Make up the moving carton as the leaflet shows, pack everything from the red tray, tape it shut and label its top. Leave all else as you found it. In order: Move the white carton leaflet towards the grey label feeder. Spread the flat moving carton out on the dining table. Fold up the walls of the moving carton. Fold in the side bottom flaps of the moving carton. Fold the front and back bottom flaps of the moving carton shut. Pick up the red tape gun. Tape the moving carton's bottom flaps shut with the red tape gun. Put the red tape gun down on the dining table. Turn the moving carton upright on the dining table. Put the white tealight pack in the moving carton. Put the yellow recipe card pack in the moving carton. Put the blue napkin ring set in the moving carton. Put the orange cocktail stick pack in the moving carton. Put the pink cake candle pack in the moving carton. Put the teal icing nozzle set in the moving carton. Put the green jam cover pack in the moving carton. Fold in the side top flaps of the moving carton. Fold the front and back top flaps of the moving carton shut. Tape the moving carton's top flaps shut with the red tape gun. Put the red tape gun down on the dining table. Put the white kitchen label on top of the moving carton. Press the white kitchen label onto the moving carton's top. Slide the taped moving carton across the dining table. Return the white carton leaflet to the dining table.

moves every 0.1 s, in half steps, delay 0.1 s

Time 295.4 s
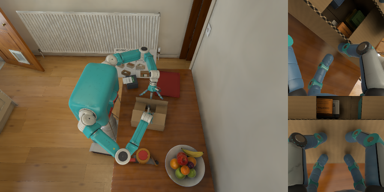C556 R510810399508588547559533427042t500473623i529500623m500529623r471500623e469771313 L518802440492588454485453413014t500511621i595500610m500484623r405500610e502761534

R501504504 L489514456t500505503
R500506506502500501500t500498501i500500501 L491524456t500508504
R501508511504500499500 L491532458t500510505
R501510513506500500500t500497501i501500501 L493542465t500512506
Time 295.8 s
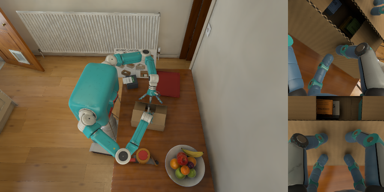C556 R510811400508587548559534427042t500473623i528500623m500529623r471500623e469772314 L516806432492588454485453413012t500510620i595500610m500484623r405500610e505765526

R502514517506500500500t500497500 L493546473t500512505
R501520521506500500500t500499500 L495544480t500512505
R500524523507500498500r502500501 L495538486t500510503
R500520515 L496526491t500498499
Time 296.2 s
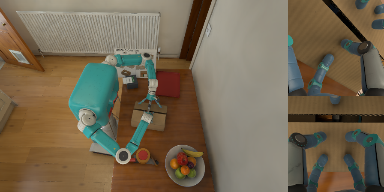C556 R510814403509586551560537429044t500471624i529500624m500528622r472500622e469775315 L516814428493589454485453413022t500522626i595500610m500487621r405500610e505769522

R499508504i500500499 L497508495t500494498
R497488487498500501500m500501501 L498480506t500494498m500494504
R493468471491500502500r497500501 L500456516m500493505
R492458462m500503502 L503448528m500492504
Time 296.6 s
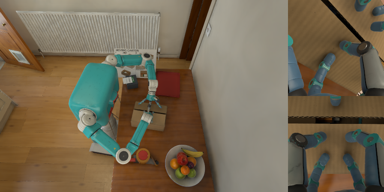C556 R510812402508586550560536428042t500471624i529500623m500527622r475500622e469774314 L516812428492588454485453413015t500517624i595500610m500488621r405500610e505769523

R492456462t500497499i504500500m500506501r492500501 L505450535500502500500t500503500m500492502
R493456463499490498500t500492499i507500500m500508500r492500500 L503454526507512496500t500505500m500496499
R493458463495478495500 L499458510513524491500t500504500m500499499
R493462459493474494500t500496500 L496462499515528490500t500501500
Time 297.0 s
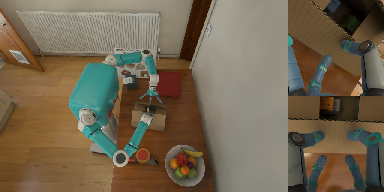C556 R509802392506588547566532432056t500465623i534500623m500534623r466500623e466767308 L517801434491591459475458413027t500520623i595500610m500480624r405500610e505760525

R491466458493474496500m500501500 L489466493515528490500
R491466458493474494500 L483476485517530490500
R492470454493474494500t500501500 L477484479517530490500
R490476452493474494500 L474490474515530490500
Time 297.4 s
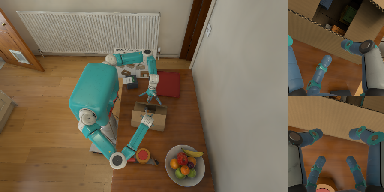C556 R507796383501590544579526445058t500464623i536500623m500536623r464500623e463762304 L513796431490596473454472416026t500520623i595500610m500480624r405500610e509754516

R490482452493474494500 L474496472515528490500
R489486449493474494500 L474498472515528490500
R489488447493476496500 L474498472515528490500
R489488447493474496500 L472498472515528490500
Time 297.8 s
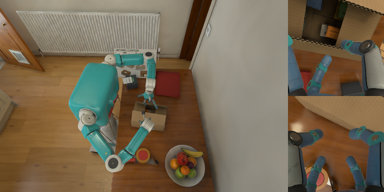C556 R505793371497592539589520460058t500464623i536500623m500536623r464500623e458759300 L508796425493599486435485426026t500520623i595500610m500480624r405500610e511751504

R491488448493474494500 L472500472515528490500
R491490448493474494500 L474500472515530490500
R490492452493476494500e479482484 L476498475515528490500
R491494471495486496500 L484498483510516494500
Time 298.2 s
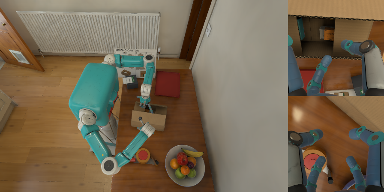C556 R503791360494594534596515477058t500464623i536500623m500536623r464500623e453756296 L503796419499600499419499441026t500520623i595500610m500480624r405500610e511747491

hold
R499496502
hold
hold
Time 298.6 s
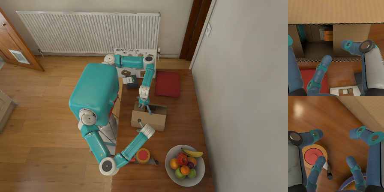C556 R503791359494594533597514479058t500464623i536500623m500536623r464500623e453755295 L503796419500600500418500443026t500520623i595500610m500480624r405500610e511747490

Lt500508502i499500501m500492502r502500501
Lt500525505i491500507m500475505r509500507
Lt500538503i483500511m500458502r517500511
Lt500542497i480500511m500456497r518500509
Lt500530495r512500506
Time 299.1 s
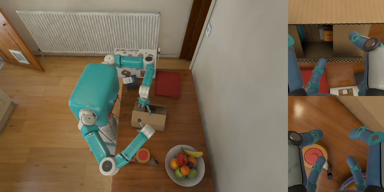C556 R503791359494594533597514479058t500464623i536500623m500536623r464500623e453755296 L502796419500600500418500442087t500550628i583500618m500450628r419500620e511747490

Lr506500502
Lm500494498r501500500
Li499500501
R495498496500498500500 L498500501
